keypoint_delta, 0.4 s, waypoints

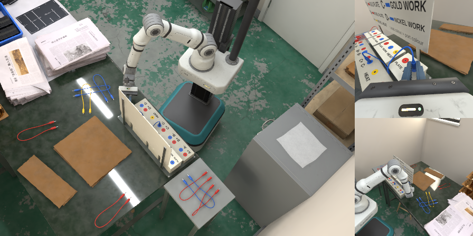R -110 1779 1060, 1 41 -91, -100 0 -1, 11. Base. Camera 1888, 9 87 49, 99 -10 0

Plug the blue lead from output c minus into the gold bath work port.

R500511499489502502511502502
